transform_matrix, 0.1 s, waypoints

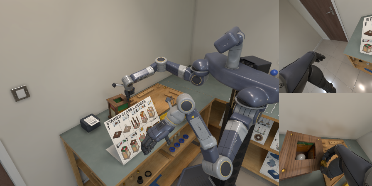R 530 -468 212, 0 0 -100, -24 -97 0, 19, tips 15 29 124, 23 63 125, 6 63 125, -11 43 56, -22 41 51. L 535 210 362, 0 0 -100, -100 0 0, 96, tips 15 12 123, 21 -106 124, 4 -106 125, -13 -107 122, -28 -104 102. Base. Camera 733 759 963, -20 -84 -49, -96 26 -4
right matrix: 0.971 -0.238 0.002 0.530 -0.238 -0.971 0.002 -0.468 0.001 -0.002 -1.000 0.212; gripper: 0.019; thumb: 0.015 0.029 0.124; index: 0.023 0.063 0.125; middle: 0.006 0.063 0.125; ring: -0.011 0.043 0.056; little: -0.022 0.041 0.051
left matrix: 0.000 -1.000 -0.002 0.535 -1.000 0.000 0.000 0.210 0.000 0.002 -1.000 0.362; gripper: 0.096; thumb: 0.015 0.012 0.123; index: 0.021 -0.106 0.124; middle: 0.004 -0.106 0.125; ring: -0.013 -0.107 0.122; little: -0.028 -0.104 0.102
base: 0.000 0.000 0.000

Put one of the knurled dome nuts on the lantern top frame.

right matrix: 0.971 -0.237 0.001 0.531 -0.237 -0.971 0.002 -0.468 0.001 -0.002 -1.000 0.211; gripper: 0.004; thumb: 0.016 0.035 0.122; index: 0.022 0.060 0.124; middle: 0.006 0.061 0.124; ring: -0.010 0.043 0.056; little: -0.021 0.041 0.052
left matrix: 0.000 -1.000 -0.001 0.534 -1.000 0.000 0.000 0.210 0.000 0.001 -1.000 0.362
base: 0.000 0.000 -0.001
